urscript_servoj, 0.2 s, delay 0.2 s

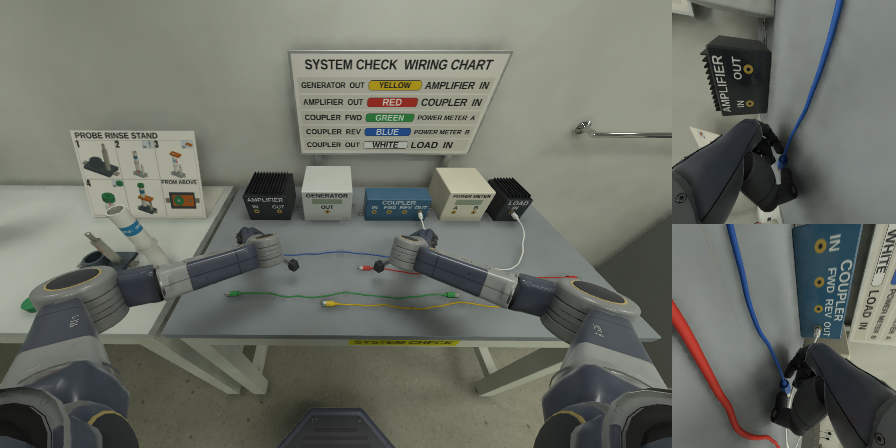R joints 41 67 -101 90 11 -89 44, 556 -296 1, 0 -71 -71, 100 -1 1, 12, tips 17 28 106, 17 66 108, 6 44 74, -10 40 66, -22 39 60. L joints 40 70 -104 88 14 -87 46, 564 295 1, 2 71 -70, -100 2 -1, 12, tips 17 -28 106, 17 -66 108, 6 -43 74, -10 -40 66, -21 -39 59. Torso joints 520. Base. Head 0 44. Camera 115 0 565, 72 0 -70, 0 -100 0
servoj([0.7211, 1.1618, -1.7643, 1.5637, 0.1851, -1.5550, 0.7603]) # right
rq_move(224) # right
set_thumb([0.017, 0.028, 0.106]) # right
set_index([0.017, 0.066, 0.108]) # right
set_middle([0.006, 0.044, 0.074]) # right
set_ring([-0.010, 0.040, 0.066]) # right
set_little([-0.022, 0.039, 0.060]) # right
servoj([0.6947, 1.2248, -1.8158, 1.5409, 0.2461, -1.5168, 0.7973]) # left
rq_move(224) # left
set_thumb([0.017, -0.028, 0.106]) # left
set_index([0.017, -0.066, 0.108]) # left
set_middle([0.006, -0.043, 0.074]) # left
set_ring([-0.010, -0.040, 0.066]) # left
set_little([-0.021, -0.039, 0.059]) # left
set_torso([0.520])
set_base([0.000, 0.000, 0.0000])
set_head([0.0013, 0.7674])

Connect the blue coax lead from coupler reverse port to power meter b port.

servoj([0.7211, 1.1616, -1.7655, 1.5634, 0.1879, -1.5561, 0.7586]) # right
rq_move(241) # right
set_thumb([0.018, 0.032, 0.107]) # right
set_index([0.018, 0.061, 0.108]) # right
set_middle([0.006, 0.043, 0.074]) # right
set_little([-0.021, 0.039, 0.060]) # right
servoj([0.6922, 1.2244, -1.8156, 1.5392, 0.2490, -1.5165, 0.7956]) # left
rq_move(244) # left
set_thumb([0.018, -0.033, 0.106]) # left
set_index([0.018, -0.061, 0.108]) # left
set_base([0.000, 0.000, -0.0004])
